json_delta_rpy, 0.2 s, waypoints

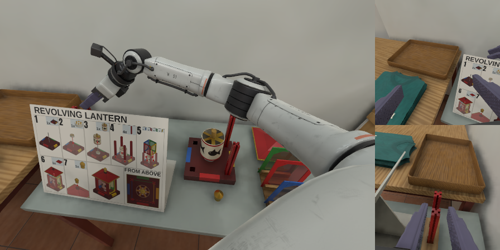R 711 19 222, 49 65 -58, 80 -60 0, 36. L 470 333 411, 83 -17 -53, -18 -98 4, 128. Base. Head -30 44. Camera 141 -42 554, 62 -36 -69, -51 -86 0

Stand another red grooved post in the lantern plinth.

{"right": {"position": {"x": 2.3, "y": 3.9, "z": -6.5}}, "base": {"forward": -0.1, "left": 0.0, "turn_left": 0.0}, "head": {"pan": 0.2, "tilt": 0.0}}
